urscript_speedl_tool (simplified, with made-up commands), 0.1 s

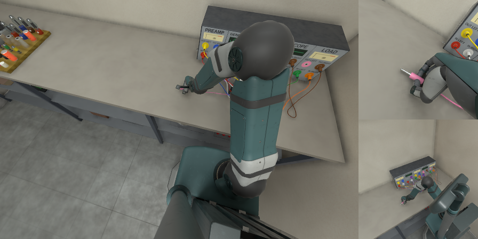R 27 672 501, -31 95 3, 11 0 99, 1, tips 18 35 106, 19 58 108, 6 44 66. Base. Camera 1519, 0 91 41, 100 0 0

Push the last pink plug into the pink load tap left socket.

speedl(in_tool([0.024, 0.001, -0.071, 0.00, 0.00, 0.00]), a=5)
rq_move(255)
set_thumb([0.000, 0.000, 0.000])
set_index([0.000, 0.000, 0.000])
set_middle([0.000, 0.000, 0.000])
set_base([0.000, 0.000, 0.00])
